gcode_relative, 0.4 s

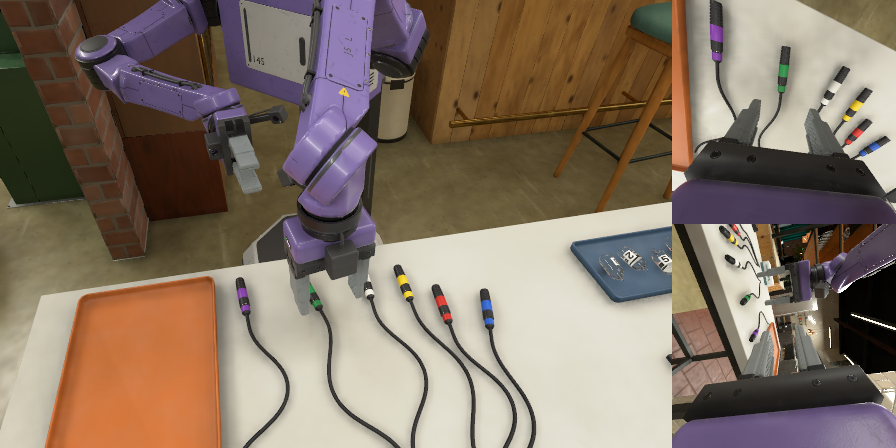R 483 213 100, 58 81 0, 0 0 100, 32. L 577 418 56, 0 0 -100, -82 58 0, 63. Camera 898 625 524, -63 -39 -67, -54 84 1

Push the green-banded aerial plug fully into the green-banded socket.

T2 G91 G1 X-32.0 Y18.2 Z68.0 A-0.1 B-0.2 C-3.2 S70.4
